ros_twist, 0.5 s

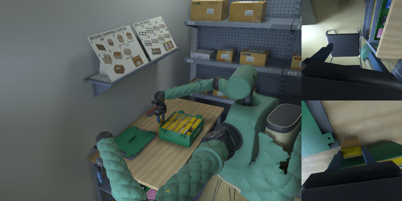R 765 -106 99, 1 0 -100, 15 -99 0, 57. L 474 606 223, 0 0 -100, 0 -100 0, 110. Base. Camera -370 1120 1103, 64 -63 -44, -72 -69 -5

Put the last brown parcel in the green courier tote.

right_twist: {linear: {x: -0.001, y: -0.001, z: 0.158}, angular: {x: 0.00, y: 0.00, z: 0.00}}
right_gripper: {position: 0.045}
left_twist: {linear: {x: 0.001, y: 0.000, z: 0.000}, angular: {x: 0.00, y: 0.00, z: 0.00}}
left_gripper: {position: 0.110}
cmd_vel: {linear: {x: 0.000, y: 0.000}, angular: {z: 0.000}}
